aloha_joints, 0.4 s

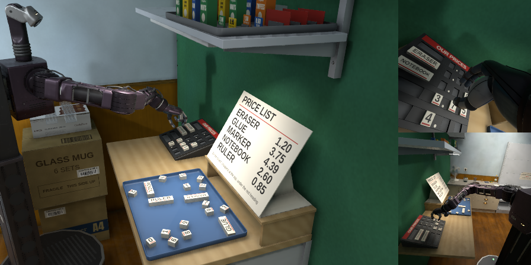R joints 79 58 -93 99 32 -68 87, 582 -316 133, 18 -9 -98, 85 -49 20, 30, tips 12 18 105, 20 61 106, 5 61 105, -8 34 55, -18 33 49. Torso joints 693. Base. Camera -353 -1512 758, 61 68 -40, 75 -66 1
[1.375, 1.019, -1.628, 1.728, 0.562, -1.185, 1.516, 0.38, 0.012, 0.018, 0.105, 0.020, 0.061, 0.106, 0.005, 0.061, 0.105, -0.008, 0.034, 0.055, -0.018, 0.033, 0.049, 0.693, 0.000, 0.000, 0.000]

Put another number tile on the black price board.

[1.331, 1.349, -1.592, 2.039, 0.606, -1.318, 1.602, 0.38, 0.013, 0.018, 0.105, 0.020, 0.061, 0.106, 0.005, 0.061, 0.105, -0.008, 0.034, 0.055, -0.018, 0.033, 0.049, 0.693, 0.000, 0.000, 0.000]
